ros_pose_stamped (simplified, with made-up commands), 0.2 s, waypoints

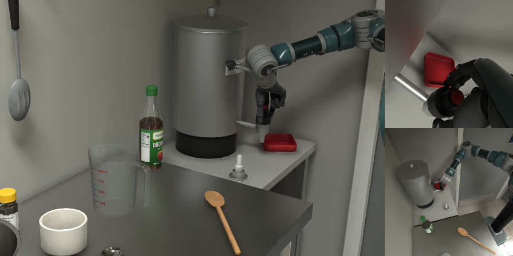R 509 -381 146, 1 0 -100, 0 -100 0, 52, tips 15 14 124, 24 80 126, 6 80 125, -10 40 66, -21 40 59. Base. Camera -52 1382 776, 39 -85 -35, -91 -42 3
pose: {position: {x: 0.5090, y: -0.3811, z: 0.1459}, orientation: {x: -1.000, y: 0.001, z: -0.003, w: 0.002}}
gripper: {position: 0.0515}
thumb: {thumb_x: 0.0150, thumb_y: 0.0136, thumb_z: 0.1243}
index: {index_x: 0.0237, index_y: 0.0800, index_z: 0.1257}
middle: {middle_x: 0.0060, middle_y: 0.0802, middle_z: 0.1255}
ring: {ring_x: -0.0098, ring_y: 0.0399, ring_z: 0.0660}
little: {little_x: -0.0212, little_y: 0.0396, little_z: 0.0590}
base: {forward: 0.0000, left: 0.0000, turn_left: 0.000}

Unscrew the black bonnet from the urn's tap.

pose: {position: {x: 0.5092, y: -0.3808, z: 0.1456}, orientation: {x: -1.000, y: -0.001, z: -0.001, w: 0.002}}
gripper: {position: 0.0492}
thumb: {thumb_x: 0.0151, thumb_y: 0.0157, thumb_z: 0.1243}
index: {index_x: 0.0237, index_y: 0.0774, index_z: 0.1257}
middle: {middle_x: 0.0060, middle_y: 0.0776, middle_z: 0.1255}
little: {little_x: -0.0211, little_y: 0.0391, little_z: 0.0596}
base: {forward: 0.0000, left: -0.0001, turn_left: 0.000}
